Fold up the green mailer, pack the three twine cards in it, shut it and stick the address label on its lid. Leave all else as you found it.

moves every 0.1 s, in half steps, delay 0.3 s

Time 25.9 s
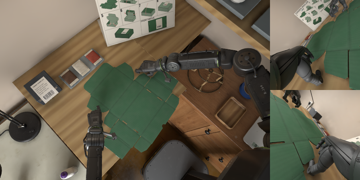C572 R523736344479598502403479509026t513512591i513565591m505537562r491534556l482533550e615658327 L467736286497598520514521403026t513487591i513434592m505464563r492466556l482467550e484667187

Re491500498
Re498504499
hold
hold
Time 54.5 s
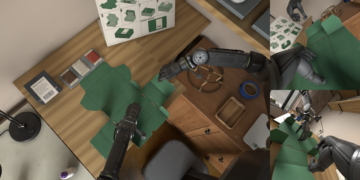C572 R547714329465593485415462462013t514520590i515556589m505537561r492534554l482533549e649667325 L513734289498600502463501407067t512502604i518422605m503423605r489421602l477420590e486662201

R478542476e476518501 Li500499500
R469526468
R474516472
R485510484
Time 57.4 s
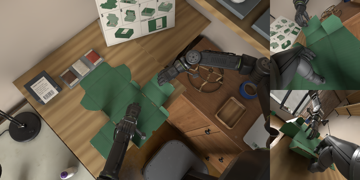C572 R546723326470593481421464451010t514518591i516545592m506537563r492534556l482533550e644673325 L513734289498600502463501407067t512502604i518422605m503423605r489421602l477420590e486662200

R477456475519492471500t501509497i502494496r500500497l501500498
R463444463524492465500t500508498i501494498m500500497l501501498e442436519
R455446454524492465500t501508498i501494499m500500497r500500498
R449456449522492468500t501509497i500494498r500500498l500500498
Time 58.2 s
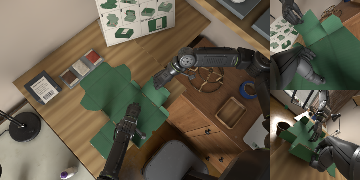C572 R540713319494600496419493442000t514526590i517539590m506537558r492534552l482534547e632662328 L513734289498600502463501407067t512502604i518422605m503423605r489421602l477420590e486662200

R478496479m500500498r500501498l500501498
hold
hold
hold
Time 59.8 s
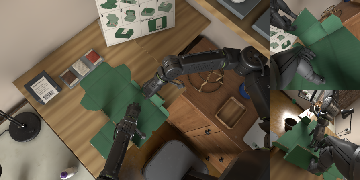C572 R531710309508599507422510439022t513512590i514557592m506536558r492535551l482533546e617657327 L513734289498600502463501407067t512502604i518422605m503423605r489421602l477420590e486662200

Rt502499498l500500501
Rt502501498r500500502l501500502
Rt502501498
Rt501502498
hold
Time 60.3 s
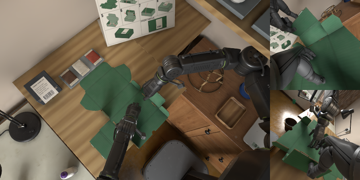C572 R531710309508599507422510439029t513507591i514561592m506536562r492534554l482533549e617657327 L513734289498600502463501407067t512502604i518422605m503423605r489421602l477420590e486662200

Rt500501498
hold
Rt500500498
hold
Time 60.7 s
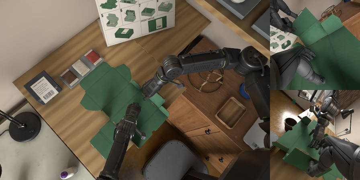C572 R531710309508599507422510439026t514510591i514561592m506536562r492534555l483533550e617657327 L513734289498600502463501407067t512502604i518422605m503423605r489421602l477420590e486662200

hold
hold
hold
hold
hold
Rt500499499
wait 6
Rt500498499
hold
hold
hold
Rt501499499
hold
hold
hold
hold
hold
Rt501500499
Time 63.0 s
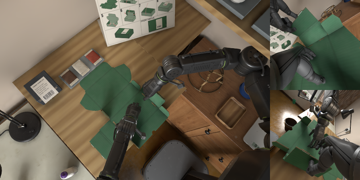C572 R531710309508599507422510439024t515512590i514561592m506536562r492534555l483533550e617657327 L513734289498600502463501407067t512502604i518422605m503423605r489421602l477420590e486662200

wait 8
R512486492503500503500
R537458479509498511500t500499499
R566446459519494521500e586468510
R592456441528488532500e613472506
R599490424529486537500t499500500e618490500
R592530413522484539500t499502500
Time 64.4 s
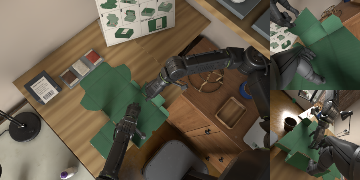C572 R534706307504599510422510439024t515512590i514561592m506536562r492534555l483533550e620655328 L513734289499600502463501407067t512502604i518422605m504423605r489421602l477420590e486662200

R566568419520484535500t500503500
R535602443525486526500t500504500
R507606470527490520500t499504500
R494584492525494516500
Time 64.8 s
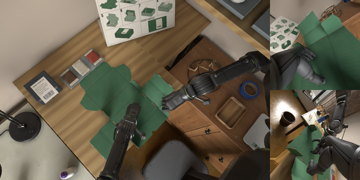C572 R551707294478594527426502433022t515514590i514561592m506536562r492534555l483533550e643655328 L513734289498600502463501407067t512502604i518422605m503423605r489421602l477420590e486662200

R488558505520496517500
R488544514517498517500
R490534512514500514500
R494520508
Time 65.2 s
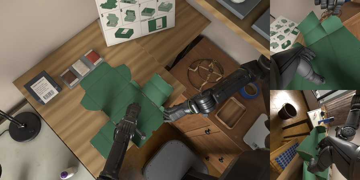C572 R551722291466586539429504430019t514517590i514561592m506536562r492534555l483533550e643666327 L513734289498600502463501407067t512502604i518422605m503423605r489421602l477420590e486662201

hold
hold
hold
Rt500501500i500497499
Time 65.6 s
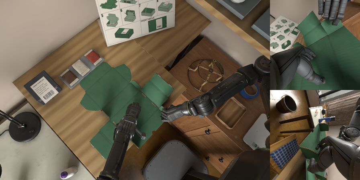C572 R549726292461581544429504430019t514517590i514561592m506536562r492534555l483533550e644670326 L513734289498600502463501407067t512502604i518422605m503423605r489421602l477420590e486662201

Rt501504500i501494499
R499500502i501495500
Rt501504500i501495500
Ri500495500
Rt500502500i500495500
Rt500502500i500495500
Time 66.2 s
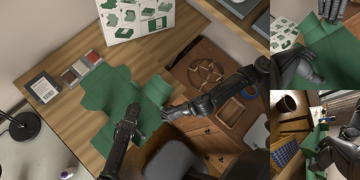C572 R549726293461581544429504430013t514520590i514556591m506536562r492534555l483533550e644670326 L513734289498600502463501407067t512502604i518422605m503423605r489421602l477420590e486662201

Rt500503500i501495500
Rt500504500i501495500
Rt500504500i501495500
Rt500504500i500495500
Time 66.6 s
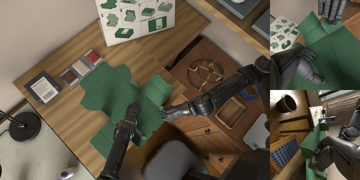C572 R549726293461581544428504430008t515523590i515551592m506536562r492534555l483533550e644670326 L513734289498600502463501407067t512502604i518422605m503423605r489421602l477420590e486662201

Rt500503500i500496500
Rt500504500
Rt500504500
Rt500503498i501496497l500500499
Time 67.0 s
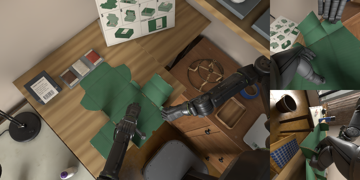C572 R549726293461581544428504430000t515528591i516544592m506536562r492534555l483533550e644670326 L513734289498600502463501407067t512502604i518422605m503423605r489421602l477420590e486662201

Rt501510494i502489493m500500498r500500498l500500498
Rt503517489i504484487m500500497
Rt503518488i504483486r500500497l500500498
Rt503519487i504482485m500500497l500500498
Rt503519488r499500498
Rm500500497r499500498l501500498
Rt503519487r500500498
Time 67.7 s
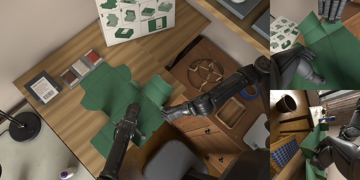C572 R549726293461581544429504430000t515531590i516542591m506537559r492534553l482533548e644670326 L513734289498600502463501407067t512502604i518422605m503423605r489421602l477420590e486662201

hold
Rm500500498r500500498l500500498
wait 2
Rm500501498r500501498l500501499
hold
R497500503498500499500
R489494509488500487500
R480488520475500474500
R471484528466500463500
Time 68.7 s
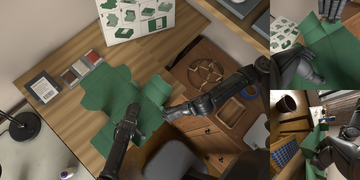C572 R549726293461581544429504430000t515531590i516542592m506538553r492535548l482534544e644670326 L513734289498600502463501407067t512502604i518422605m503423605r489421602l477420590e486662201

R467486532462502458500
R463490534461502459500
R462494536461502459500
R460500537461500459500
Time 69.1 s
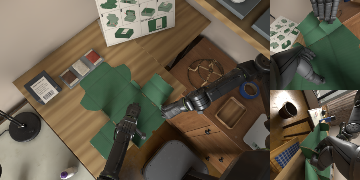C572 R548725294471589534429504429000t515531590i516542591m506538553r492535548l482534544e639664327 L513734289498600502463501407067t511502604i518422605m503423605r489421602l477420590e487662201

R462506536461500459500
R462512536466500466500
R459520536472500474500
R460532537483500486500e438524487
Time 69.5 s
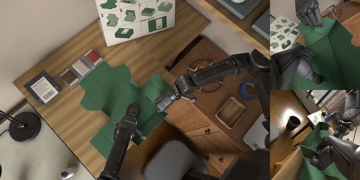C572 R542724300498600510430506429000t515531590i516542591m506538553r492535548l482534544e625659328 L513734289498600502463501407067t512501604i518421605m503423605r489421602l477420590e487662201

R463540534
R474538525
R484530515
hold
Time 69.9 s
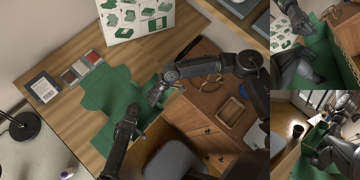C572 R537726304512599494431505428000t516530590i516542591m506538553r492535548l482534544e616663326 L513734289498600502463501407067t512502604i518421605m503423605r489421602l477420590e487662201

R495514506
Ri504483487r500501499l500501499
hold
hold
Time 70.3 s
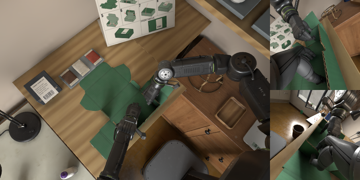C572 R534730307513599494431504428000t517530590i516542591m506538553r492535548l482534544e612665325 L513734288498600502463501407067t511501604i517421605m503422605r489421602l477420590e487662201

R497502503
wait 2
Ri504483485r499501500
R499502502
hold
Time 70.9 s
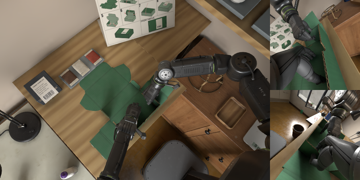C572 R534730307513599494431504428000t517530590i516541591m506538553r492535547l482535543e613665325 L513734289498600502463501407067t511501604i518421605m503423604r489421602l477420590e487662201

hold
hold
R500500500
hold
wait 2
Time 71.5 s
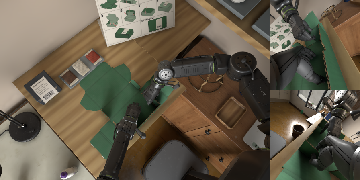C572 R534730307513599494431504428000t517530590i516541591m506538553r491536547l482535543e613665325 L513734289498600502463501407067t512501604i518421605m503423605r489421602l477420590e486662201

hold
Rt500513493i502489492
Rt500502499i500498499
Rt500499500i500501500
Rt500498500i500502500
Rt500498500i500502501
Rt500497500i500503501
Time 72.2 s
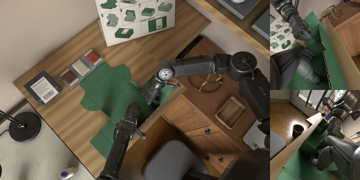C572 R534730307513599494431504428000t516530590i516541591m506538553r491536547l482535543e613665325 L513734289498600502463501407067t512502604i518421605m503423605r489421602l477420590e486662201

Rt500493501i499510500m500500502r500499502l500499502
Rt498487501i498515500m500499507r500498503l500499503
Rt497489500i498514499m499499508r500498506l501498505
Rt497495500l500499503
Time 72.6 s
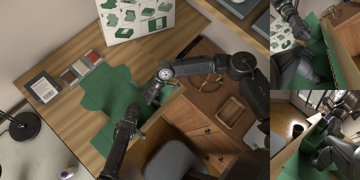C572 R534730307513599494431505428002t517526590i516545592m506538553r491536547l482535543e613665325 L513734289498600502463501407067t512502604i518421605m503423605r489421602l477420590e486662201

Rt499501499i499504500m500500504l500500503
Rm500500502r500500502l500500501
Rl500500501
Rr500500502l501500501
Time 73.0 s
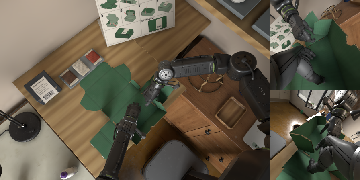C572 R534730307513599494431505428020t514515591i514559591m505537560r491534552l482533547e613665325 L513734289498600502463501407067t512502604i518421605m503423605r489421602l477420590e486662201

R496490502
R492464506
R486440514502500501500l500500501
R475426526505500504500
R460426537509500508500l500499501
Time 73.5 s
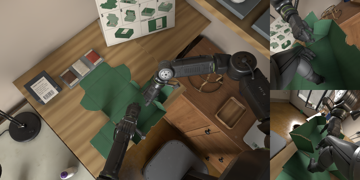C572 R534728307513599494431504428018t514518590i514561592m505537562r491534555l482533549e613664326 L513734289498600502463501407067t512502604i518421605m503423605r489421602l477420590e486662200

R447438550511500509500e462474492
R437458559512500510500e452480485
R430480564512500513500e442494479
R430506564514500514500e438510474
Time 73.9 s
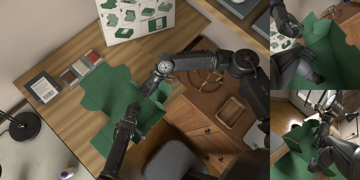C572 R528716313509600498431505428018t514518590i514561592m505537562r491534555l482533550e610659325 L513734289498600502463501407067t512502604i518421605m503423605r489421602l477420590e486662201

R434532559514500514500e431524470
R446552548512500510500
R466556531509500508500
R483552517
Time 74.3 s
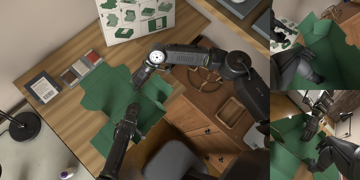C572 R516715325501600505431505428018t514518590i514561592m505537562r491534555l482533550e599659321 L513734289498600502463501407067t512502604i518421605m503423605r489421602l477420590e486662201

R496550507
R499542504
R500528500
hold
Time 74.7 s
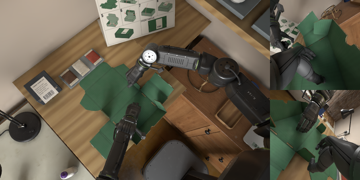C572 R511723329498600508431505428018t514518590i514561592m505537562r491534555l482533550e594664318 L513734289498600502463501407067t512502604i518421605m503423605r489421602l477420590e486662200

hold
hold
Rt500501500i500498500
R499500502t500505500i500495500
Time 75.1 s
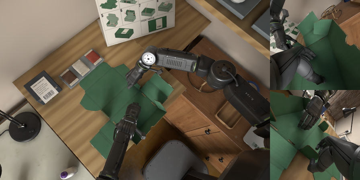C572 R511727329498600509430505428018t514518590i514561592m505537562r491534555l482533550e593667317 L513734289498600502463501407067t512502604i518421605m503423605r489421602l477420590e486662200

hold
Ri501495500
Ri501495500
Rt501502500i501495500
Rt500502500i500495500
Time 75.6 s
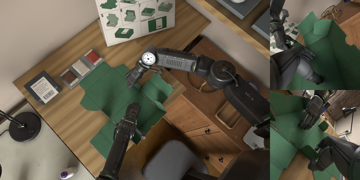C572 R511727329498600509430505428011t514522590i514556592m505537562r491534555l482533550e593667317 L513734289498600502463501407067t512502604i518421605m503423605r489421602l477420590e486662200

Rt500503500i500495500
Rt500503500i500495500
Rt500503500i501494500
Rt500503500i501494499
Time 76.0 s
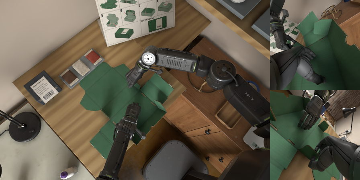C572 R511727329498600509430505428006t514525590i515550592m505537562r491534555l482533550e593667317 L513734289498600502463501407067t512502604i518421605m503423605r489421602l477420590e486662200

R503500500502498501500t500503500
R512492489509498508500t500504500
R524482478519500518500t500504500
R532478472528500529500t501504498i501496498
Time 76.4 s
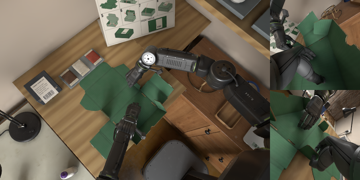C572 R511727329498600509431505428000t514528591i516544592m505536562r491534555l482533550e593667317 L513734289498600502463501407067t512502604i518421605m503423605r489421602l477420590e486662200

R533482470531500534500t502510494i502490493m500500498r500500498l501500498e597470540
R532490469533500538500t503516489i504484487m500500497e582470530
R529496469533500538500t503517488i504483486r500500497e576472522
R532500469533498538500t503519488i504482485m500500497l501500498
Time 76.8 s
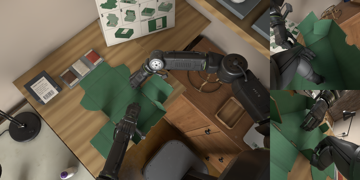C572 R515724326484596524430506429000t515530590i517543591m505537562r491534555l482533550e608663324 L513734289498600502463501407067t512502604i518421605m503423605r489421602l477420590e486662200

R534506466533498536500r500500498
R535512462526498528500m500500497r500500498l500500498
R536520460516498519500r500500498l500500498
R537530463503500503500
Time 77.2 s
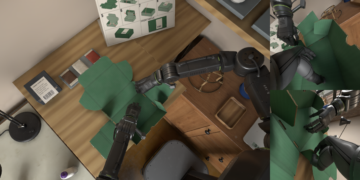C572 R519723322463583543429504430000t514531591i516542592m505537558r491534552l483533547e620659327 L513734289498600502463501407067t512502604i518421605m504423605r489421602l477420590e486662200

R534538469494500492500m500500498r500500498l500501498
R524540478491500489500
R513534490
R504524498m500501498r500501498l500501499
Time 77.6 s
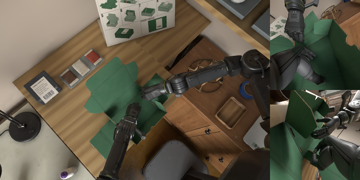C572 R525726315458578546429503430000t514531591i516542592m505537556r492534550l482533545e627664328 L513734289498600502463501407067t512502604i518421605m503423605r489421602l477420590e486662200

R500518503498502496500
hold
hold
hold
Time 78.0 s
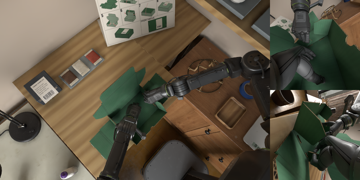C572 R527729314459580544429503429000t514531591i516542592m505538553r492534548l482534544e627665327 L513734289498600502463501407067t511502604i518421605m503423605r489421602l477420590e486662201

R503516500503502500500
R510522495504502501500
R512528495503502500500
R510530495497502497500
R507526498
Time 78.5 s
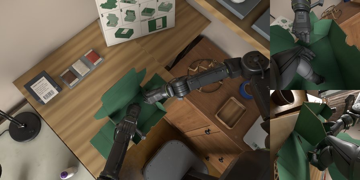C572 R528730313459579545429504430000t513531591i516542592m506538552r492534548l482534544e627666327 L513734289498600502463501407067t511502604i518421605m503423605r489421602l477420590e487662201

hold
R500514503498500496500
hold
hold
